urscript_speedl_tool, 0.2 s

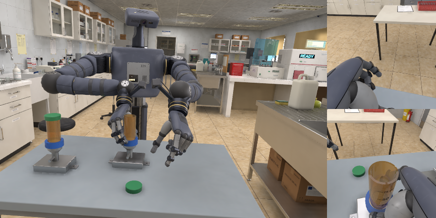R -109 309 777, 43 86 -28, -54 0 -84, 50, tips 15 14 124, 25 79 125, 7 80 125, -10 42 56, -22 42 50. L 8 275 579, -47 85 -26, -48 0 88, 47, tips 15 -4 124, 15 -89 125, 6 -43 74, -10 -40 66, -21 -39 60. Base. Camera 408, 1 24 97, 100 -5 0

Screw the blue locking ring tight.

speedl(in_tool([0.005, -0.002, 0.001, 0.14, 0.02, -0.15]), a=5) # right
rq_move(160) # right
set_thumb([0.000, 0.000, 0.000]) # right
set_index([0.000, 0.000, 0.000]) # right
set_middle([0.000, 0.000, 0.000]) # right
set_ring([0.000, 0.000, 0.000]) # right
set_little([0.000, 0.000, 0.000]) # right
speedl(in_tool([0.000, 0.000, 0.000, 0.00, 0.00, 0.00]), a=5) # left
rq_move(131) # left
set_thumb([0.000, 0.000, 0.000]) # left
set_index([0.000, 0.000, 0.000]) # left
set_middle([0.000, 0.000, 0.000]) # left
set_ring([0.000, 0.000, 0.000]) # left
set_little([0.000, 0.000, 0.000]) # left
set_base([0.000, 0.000, 0.00])
